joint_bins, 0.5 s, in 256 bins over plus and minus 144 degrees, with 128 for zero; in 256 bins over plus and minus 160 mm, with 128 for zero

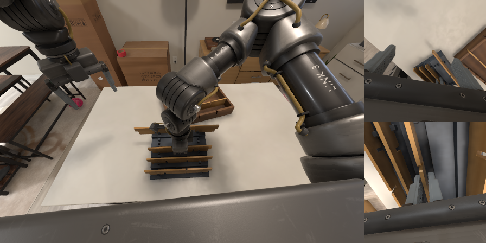R joints 110 -3 -106 128 -65 5 132, 332 -17 71, 1 0 -100, 100 -5 1, 13. L joints 146 30 -126 119 -64 39 -151, 440 240 276, 0 0 -100, 60 -80 0, 110. Torso joints 669. Base. Camera 124 -7 536, 59 -5 -80, -9 -100 0

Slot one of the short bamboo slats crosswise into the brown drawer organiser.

130 128 129 128 129 130 128 0 128 128 128 128 128 128 128 255 129 128 128 128
